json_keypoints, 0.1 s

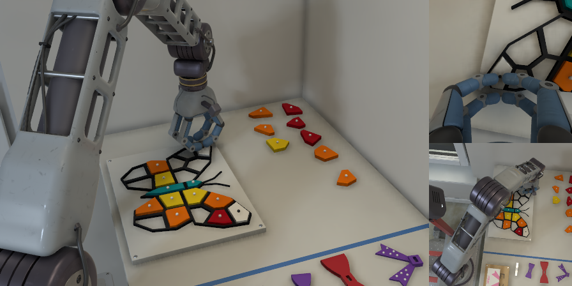R 660 499 821, 0 0 -100, -95 -32 0, 5, tips 18 -10 130, 18 11 130, -18 9 130, -18 -9 130. Base. Camera 411 -519 1468, 23 82 -52, 95 -30 -5
{"arm": {"points": [659.7, 499.7, 940.5, 671.4, 503.4, 820.5, 647.7, 495.4, 820.5], "thumb": [18.4, -10.2, 130.4], "index": [18.4, 10.7, 130.2], "middle": [-18.4, 9.1, 129.9], "ring": [-18.4, -8.8, 130.1]}, "base": [0.0, 0.0, 0.000]}

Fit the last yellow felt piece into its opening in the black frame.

{"arm": {"points": [659.7, 499.7, 940.5, 675.1, 504.6, 820.4, 643.9, 494.1, 820.5], "thumb": [18.4, -14.6, 130.4], "index": [18.4, 14.9, 130.3], "middle": [-18.4, 14.8, 129.8], "ring": [-18.4, -14.5, 130.1]}}
